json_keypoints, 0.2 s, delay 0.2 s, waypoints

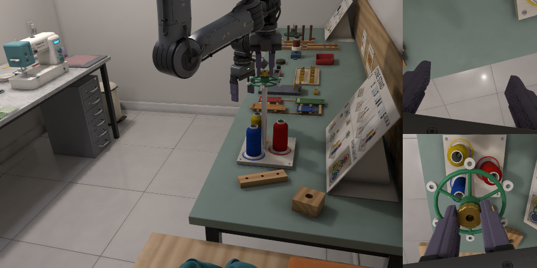R 200 40 301, 0 0 -100, 98 18 0, 28. L 90 240 138, 0 -1 -100, -44 -90 0, 94. Base. Camera 347 -1099 688, -28 84 -47, 96 28 -7
{"right": {"points": [199.8, 39.5, 421.2, 175.8, 35.2, 301.2, 223.5, 43.9, 301.2]}, "left": {"points": [89.6, 240.2, 258.3, 64.5, 188.4, 138.6, 114.8, 290.7, 138.1]}, "base": [0.0, 0.0, 0.000]}

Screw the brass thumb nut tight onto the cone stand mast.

{"right": {"points": [199.8, 39.6, 421.5, 170.4, 47.3, 301.5, 229.0, 32.3, 301.4]}, "left": {"points": [89.2, 239.5, 258.3, 64.9, 188.2, 138.2, 115.2, 290.5, 138.4]}, "base": [-0.1, -0.1, 0.000]}
